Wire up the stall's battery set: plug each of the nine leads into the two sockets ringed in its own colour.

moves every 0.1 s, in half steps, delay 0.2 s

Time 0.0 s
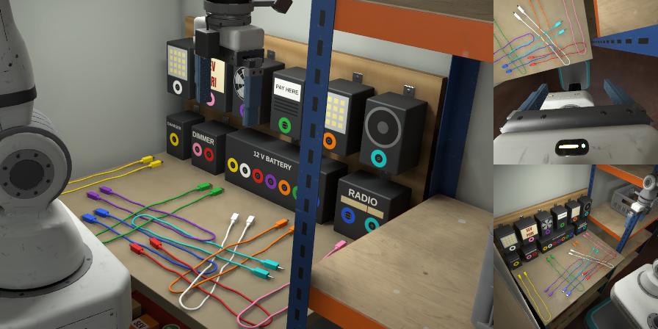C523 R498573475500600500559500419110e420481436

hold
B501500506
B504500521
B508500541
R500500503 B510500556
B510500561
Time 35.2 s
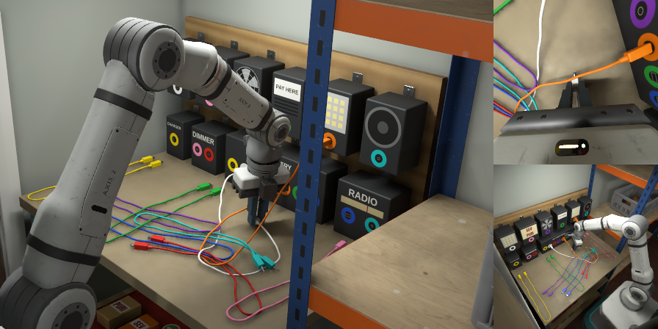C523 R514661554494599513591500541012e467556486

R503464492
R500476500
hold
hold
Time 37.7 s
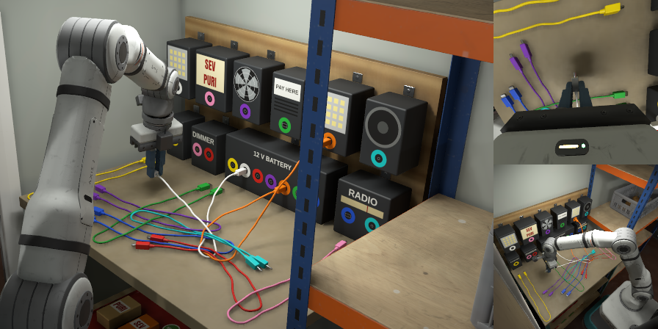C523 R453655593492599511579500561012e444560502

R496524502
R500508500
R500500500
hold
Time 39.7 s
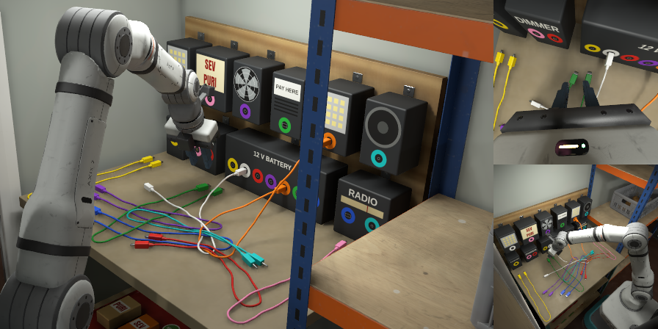C523 R483646594521590539588500453028e447553491

R517546498505518496500
R504530498501506498500
hold
R500500500
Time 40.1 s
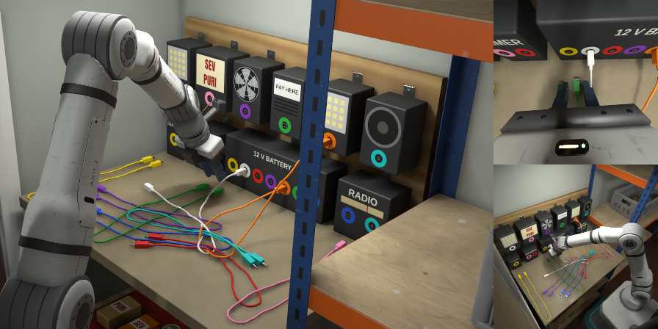C523 R490654593533587538575500434028e449555494

hold
R500502500
R502514501500502500500
R503528502500504500500
R505534504500504500500
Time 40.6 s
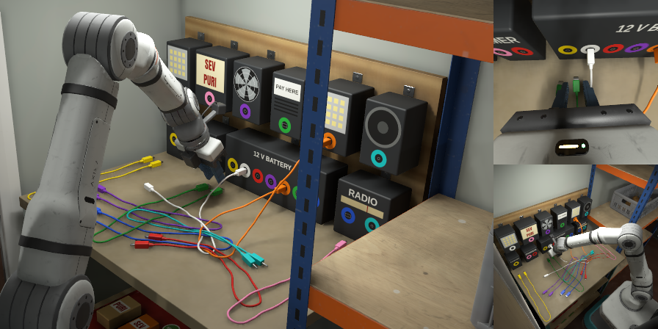C523 R490655593533587538575500434028e449556495

R502530501
R500524500
R500520500
R500512500
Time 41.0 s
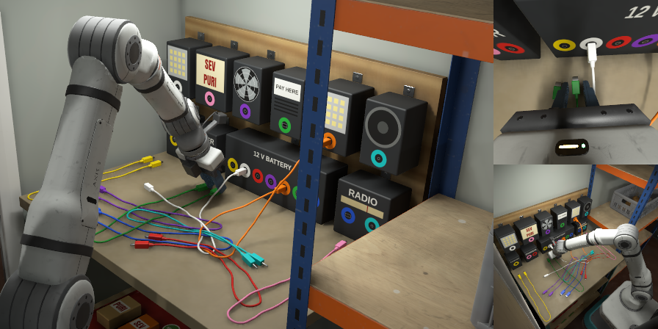C523 R491662594534587537574500432028e450558498

hold
hold
R500502500500500500473
hold
hold
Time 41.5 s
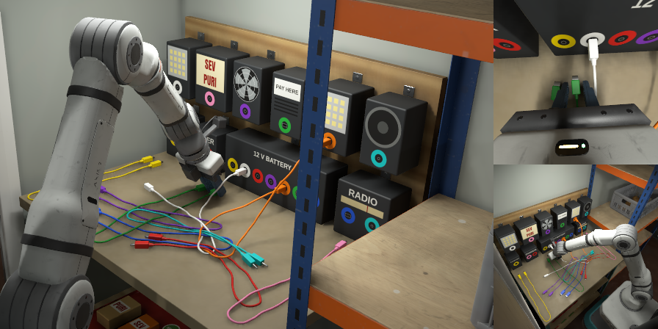C523 R491663594534586537574500432027e450559499

hold
hold
hold
R503500500
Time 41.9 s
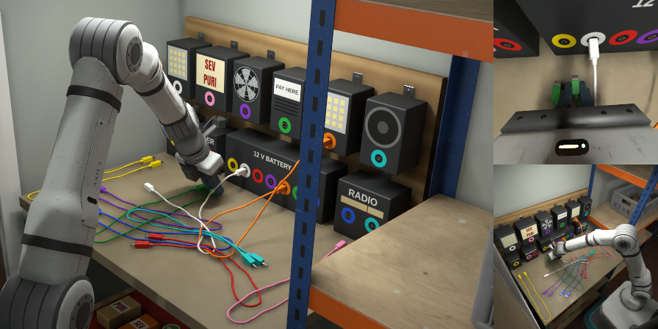C523 R491663594534586537574500433015e450559499

R503488500
R503474500
R500456500
R500448500
R500456500
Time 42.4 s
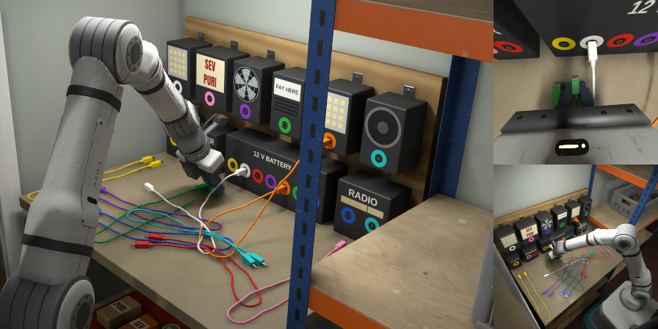C523 R491661594534587537574500432015e450558498

R500472500
R500488500
hold
hold
